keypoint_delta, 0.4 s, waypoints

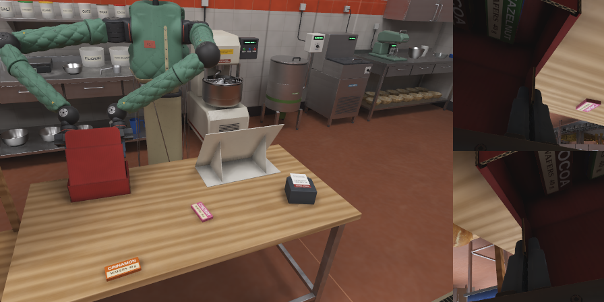R -637 688 1089, 19 75 -64, 97 -5 24, 2. L -434 688 1159, 24 75 -62, 91 5 41, 2. Base. Camera 841, 3 48 88, 100 -6 0

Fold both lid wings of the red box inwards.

R492532524513470474504470472 L491532524506470471515470475 B500500500
